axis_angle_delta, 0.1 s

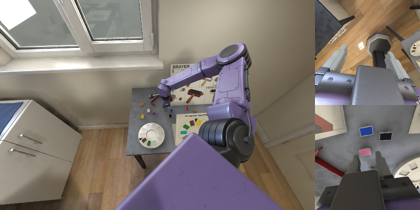R 423 -399 52, -1 0 -100, -88 48 1, 39. L 468 310 437, 0 0 -100, 0 -100 0, 94. Base. Head -42 54. Camera 105 -50 735, 44 -39 -81, -67 -74 0

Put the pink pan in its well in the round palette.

right position: 0.1 -0.2 -1.0; rotation: 0.65 -0.62 0.44 0.8
left position: 0.0 0.1 0.0
base: 0.0 0.0 0.0
head: 0.1 0.0
